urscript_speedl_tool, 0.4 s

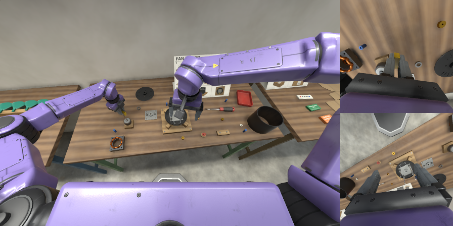R 59 424 264, 0 100 0, -98 0 18, 94. L -310 637 419, 0 100 1, 39 0 92, 15. Base. Head 0 57. Camera 715, 0 84 54, 100 0 0

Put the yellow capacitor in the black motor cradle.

speedl(in_tool([-0.128, -0.122, 0.075, 0.01, 0.00, 0.72]), a=5) # right
rq_move(0) # right
speedl(in_tool([-0.195, 0.031, -0.097, -0.01, 0.01, -0.30]), a=5) # left
rq_move(255) # left
set_base([0.000, 0.000, 0.000])
set_head([0.00, 0.00])
